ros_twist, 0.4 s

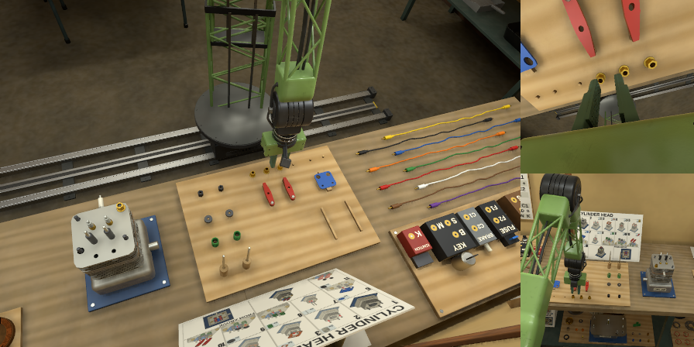R 797 105 45, 0 0 -100, 23 -97 0, 24. Base. Camera 1339 -40 864, -53 9 -85, 4 100 9

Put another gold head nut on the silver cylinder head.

twist: {linear: {x: -0.017, y: 0.028, z: -0.014}, angular: {x: -0.01, y: 0.00, z: 0.17}}
gripper: {position: 0.024}
cmd_vel: {linear: {x: 0.000, y: 0.000}, angular: {z: 0.000}}
